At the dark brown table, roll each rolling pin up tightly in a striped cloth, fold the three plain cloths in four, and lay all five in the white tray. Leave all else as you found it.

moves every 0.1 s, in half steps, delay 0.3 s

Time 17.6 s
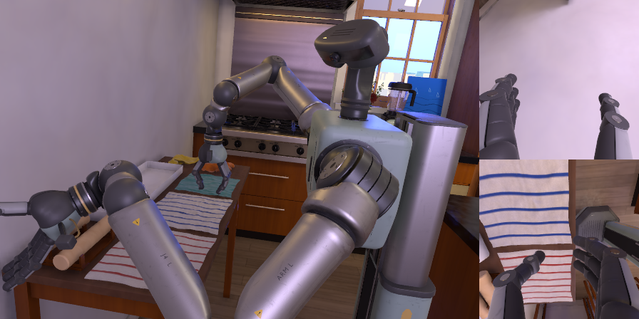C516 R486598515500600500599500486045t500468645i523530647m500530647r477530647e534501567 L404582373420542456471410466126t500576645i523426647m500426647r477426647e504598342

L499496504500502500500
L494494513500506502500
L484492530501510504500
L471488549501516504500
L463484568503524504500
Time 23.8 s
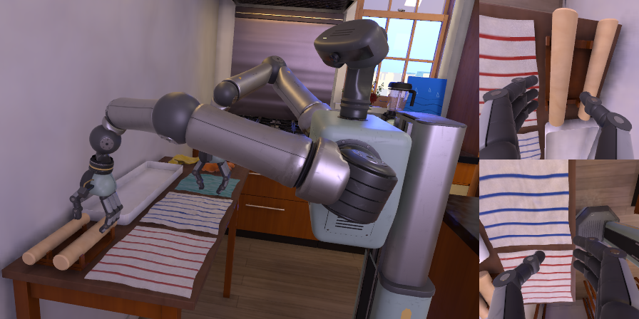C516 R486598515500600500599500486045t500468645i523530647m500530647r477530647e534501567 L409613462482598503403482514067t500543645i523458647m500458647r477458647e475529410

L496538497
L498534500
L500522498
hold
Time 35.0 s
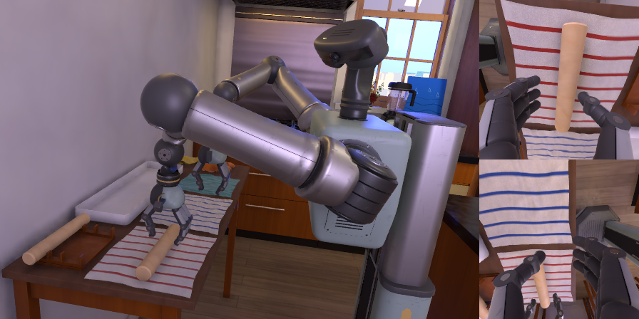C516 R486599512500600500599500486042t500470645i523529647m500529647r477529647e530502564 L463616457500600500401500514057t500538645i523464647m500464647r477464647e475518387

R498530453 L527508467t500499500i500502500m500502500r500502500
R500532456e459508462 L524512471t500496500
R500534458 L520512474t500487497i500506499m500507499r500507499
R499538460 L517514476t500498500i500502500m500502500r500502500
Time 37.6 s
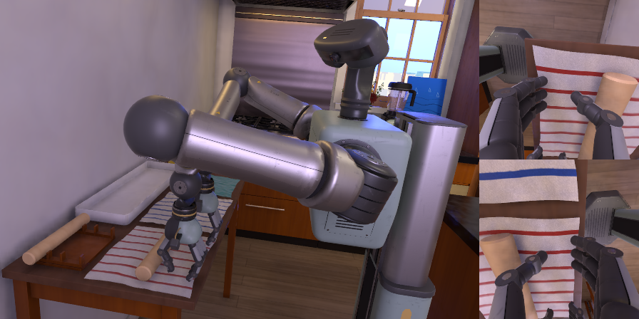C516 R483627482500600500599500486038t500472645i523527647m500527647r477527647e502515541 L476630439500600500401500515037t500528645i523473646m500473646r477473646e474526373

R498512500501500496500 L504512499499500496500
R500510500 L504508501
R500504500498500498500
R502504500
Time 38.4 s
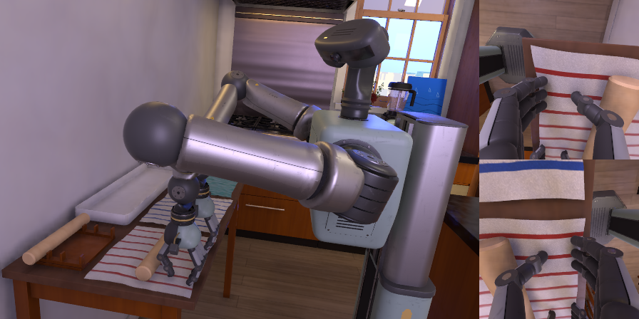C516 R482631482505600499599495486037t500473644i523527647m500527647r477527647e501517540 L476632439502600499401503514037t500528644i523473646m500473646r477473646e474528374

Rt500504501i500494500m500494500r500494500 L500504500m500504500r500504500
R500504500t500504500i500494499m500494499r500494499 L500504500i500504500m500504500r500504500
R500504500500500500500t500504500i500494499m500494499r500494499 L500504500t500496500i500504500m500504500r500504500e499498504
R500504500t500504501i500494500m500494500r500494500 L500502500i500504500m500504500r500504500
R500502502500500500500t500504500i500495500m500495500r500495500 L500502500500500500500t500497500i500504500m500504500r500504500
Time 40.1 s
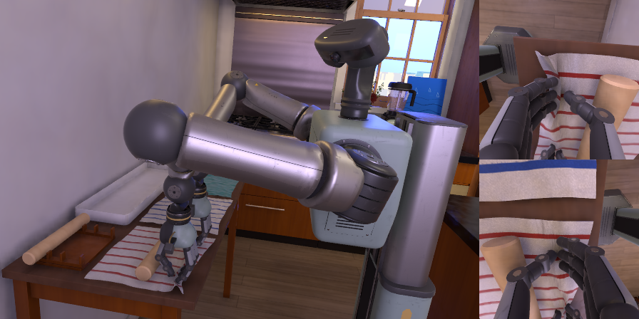C516 R478631483502600499599498485000t500488645i523504647m500504647r477504647e501517540 L473632440502600500401502514007t500516645i523491646m500491646r477492647e474527374

Rt500520490i500490495m500487494r500490495 Lt500494500i500504501m500505500r500505500
Rt500527484i500487493m500482491r500486493 Li500504500m500501499
Rr500490495 Lt500497499i500502500m500502499r500501499
Rt500522486 Lt500487495i500505498m500508497r500507497
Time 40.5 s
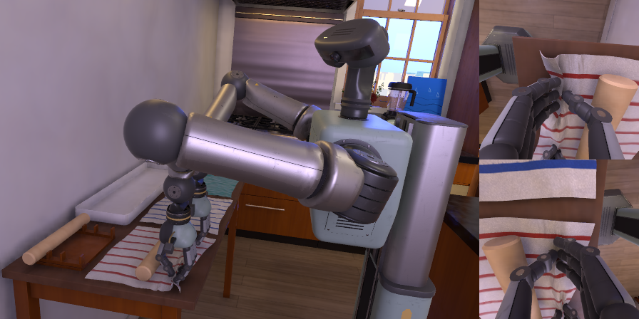C516 R478631483502600499599498486000t500491645i523499646m500503647r477499646e501517540 L472632440501600500401501514003t500514646i523495646m500494647r477497647e474527374

Rt500520487i500498499 L504506499t500479489i500509495m500514494r500511494
Lt500472484i500513493m500517492r500514493
hold
Rt500519488 Li500506497
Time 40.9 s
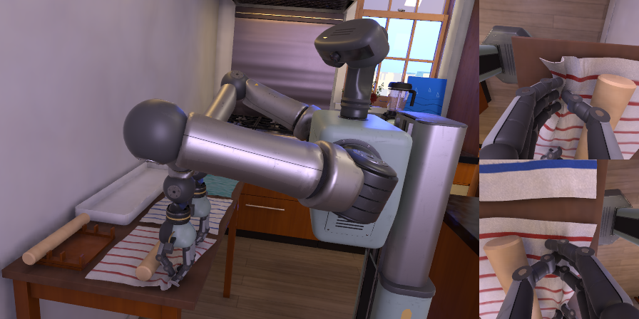C516 R478631483502600499599498486000t500496643i523488640m500506648r477488640e501517540 L472632440501600500401501514001t500512646i523499646m500494647r477500646e474527374

Lt500477486i500502499
hold
hold
hold
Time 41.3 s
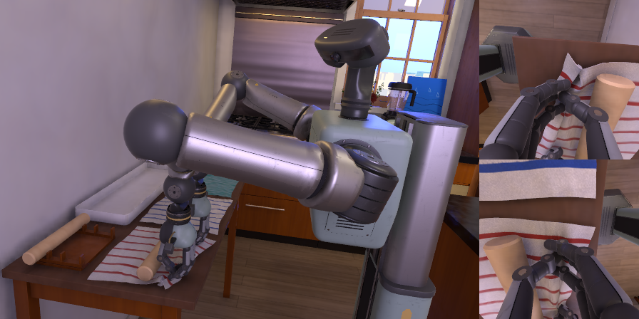C516 R478631483502600499599498486000t500496643i523487640m500506648r477487640e501517540 L473632440501600500401501514000t500508644i523508641m500493647r477506644e474527374

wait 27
R504500501i500501501m500480491r500501501
R504496501502500502500t500509493i500510503m500490494r500510503
R504494503t500489500i500525506m500507497r500525506
R502492500t500475503i500536506m500518498r500536506
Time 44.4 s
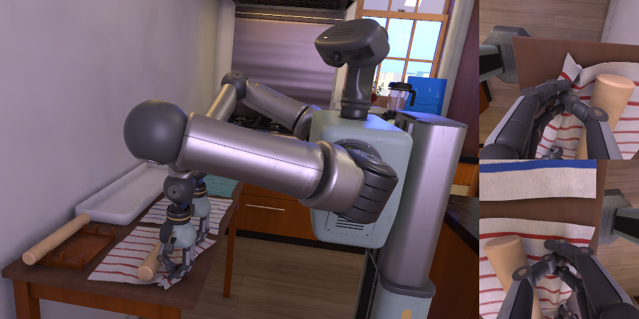C516 R478631483502600499599498486000t500496643i523487640m500507648r477487640e501517540 L473632440502600500401501515000t500508644i523508641m500493647r477506644e474527374

R502490500i500528504m500516499r500528504
R502492498t500481502i500520501m500516500r500519501 Lr500502499
R502494498500500502500i500510500r500510500
R502494500i500506500r500506500
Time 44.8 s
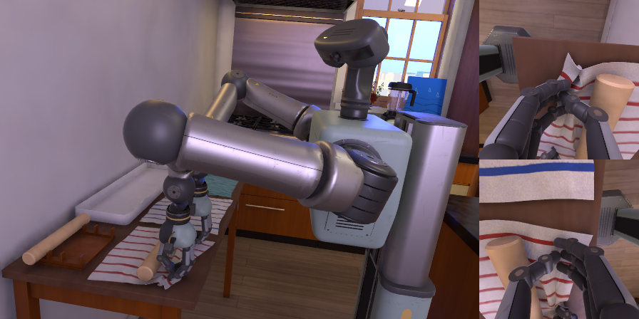C516 R479629483501600500599499486014t500485644i523513646m500516646r477513646e501516540 L472632440502600500401501514000t500508644i523508641m500492647r477511641e474527374

R502494500
R504496501
R506498501
R506498501
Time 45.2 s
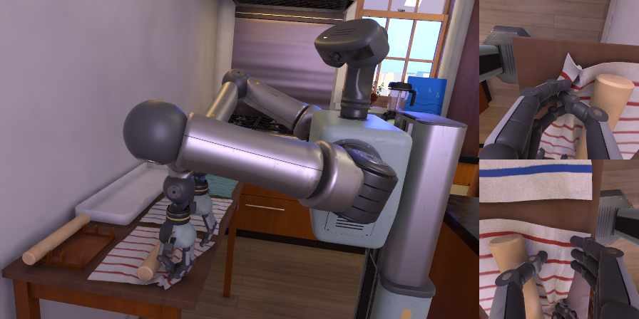C516 R479628483500600500599500486039t500471645i523527646m500528646r477527647e502515541 L472632440502600500401501514000t500508644i523508641m500492647r477511641e474527374

R506498501
R508498501
hold
hold
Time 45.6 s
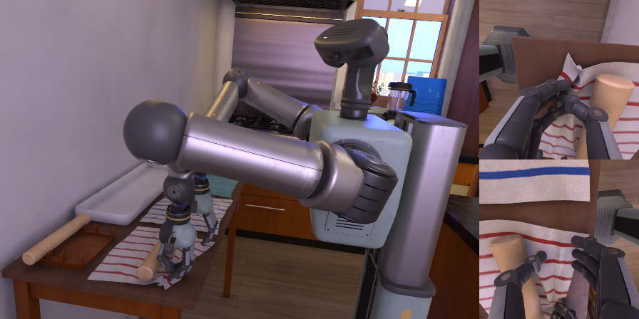C516 R480628483500600500599500486040t500471645i523528646m500528646r477528647e502515541 L472632440502600500401501514000t500508644i523508641m500492647r477511641e474527374

hold
R502506498
R502512498
R502516500500500502500
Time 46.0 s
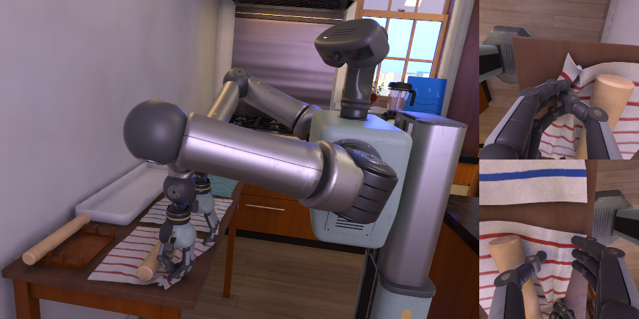C516 R480628483500600500599500486040t500471645i523528646m500528646r477528647e503515542 L472632440502600500401501514000t500508644i523508641m500492647r477511641e474527374

R502514500
hold
hold
hold
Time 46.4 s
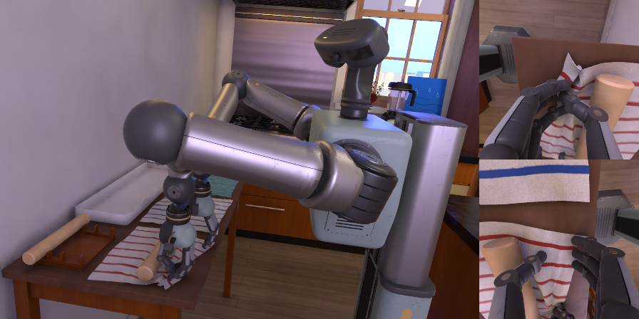C516 R480631483499600500599501486040t500471645i523528646m500528646r477528647e502517541 L472632440502600500401501514000t500508644i523508641m500492647r477511641e474527374

R500502500t500501500i500499500m500499500r500498500
Rt500504500i500495500m500496500r500495500
R498502500
R496502499t500504500m500496500r500495500
Rt500504500i500496500m500496500r500495500
R498502500t500504500i500496500m500496500
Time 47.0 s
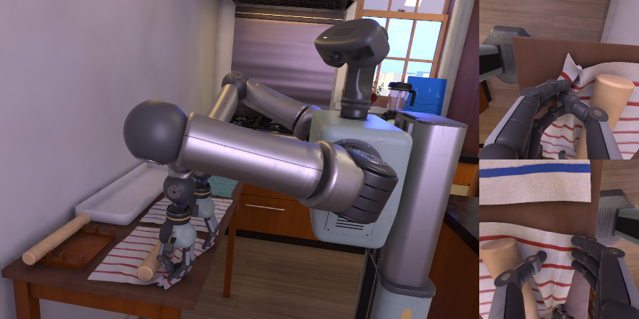C516 R480631483499600500599500486036t500472645i523526646m500526646r477525646e501517541 L472632440501600500401501514000t500508644i523508641m500492647r477511641e474527374

R496502497t500504500i500496500m500496500r500496500
R496502497t500504500i500496500m500496500r500496500
R496502499t500504500i500496500m500496500r500496500
Rt500504500m500496500r500496500
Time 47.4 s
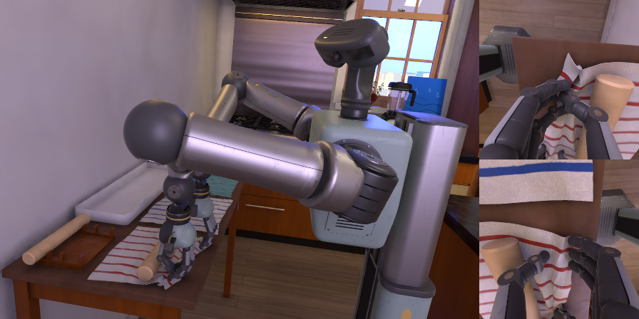C516 R479631483500600499599500486027t500477645i523521646m500522646r477520646e501517541 L472632440501600500401501514000t500508644i523508641m500492647r477511641e474527374

R498502500t500504501i500496501m500496501r500496501
R496502499t500504501m500496501r500496501
R496502499t500504500i500496500m500496500r500496500
Rt500505500i500495500m500495500r500495500
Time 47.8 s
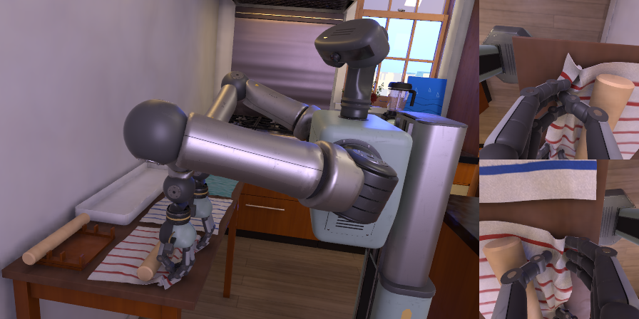C516 R479631483499600499599500486019t500481645i523517646m500517646r477516646e501517541 L472632440501600500401501514000t500508644i523508641m500492647r477511641e474527374

Rt500506500i500495500m500495500r500495500
R500502498i500495500m500495500r500495500
Rt500505500i500495500m500495500r500495500 Lt500478487
Rt500506500i500495500m500495500r500495500
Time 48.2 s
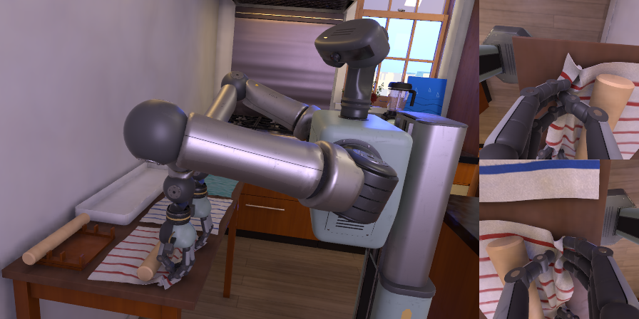C516 R478631483499600500599501485010t500485645i523513646m500513646r477511647e501517541 L472632440502600500401501514000t500508644i523508641m500492647r477511641e474527374

Rt500506500i500495500m500495500r500495500
Rt500506499i500495500m500495500r500495500
R504504501t500507499i500495500m500494500r500495500
Rt500502499i500495500m500499500
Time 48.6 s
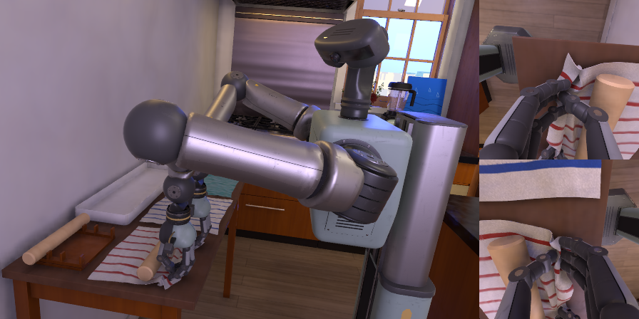C516 R477631483499600500599501485001t500489646i523507647m500508647r477506647e501517540 L472632440502600500401501514000t500508644i523508641m500492647r477511641e474527374

Rt500513494i500495498m500493497r500495497
Rt500523488i500491495m500487494r500490495
Rt500530482i500488493m500483492r500487493
Rt500529483
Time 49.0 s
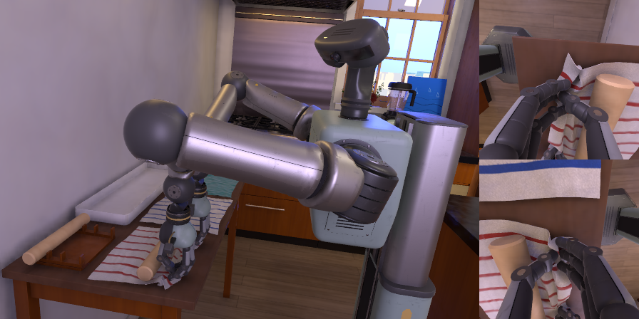C516 R477631483499600500599501486000t500489647i523502647m500507648r477501647e501517540 L472632440501600500401501514000t500508644i523508641m500492647r477511641e474527374

Ri500494497r500492496
R502500500500500498500r500495497 L500500500
R498492502501500496500 L496494501498500498500
R496484501501500494500 L492488501
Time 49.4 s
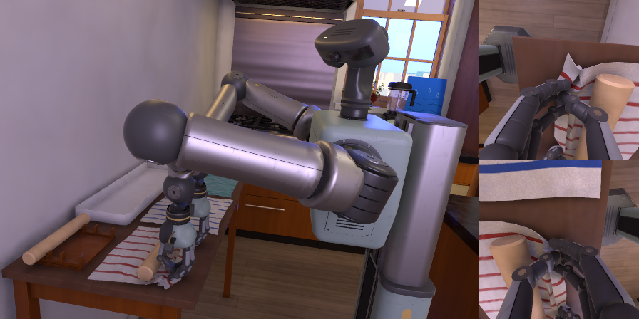C516 R477631483499600499599501486000t500493645i523492641m500509647r477493643e501517540 L472632440502600500401501514000t500508644i523508641m500492647r477511641e474527374

R492480501499500494500t500525484 L490482501499500496500
R492480503499500494500 L492480501
R492480503499500494500 L492482501501500496500m500519492
R490482503499500494500 L490484501499500496500
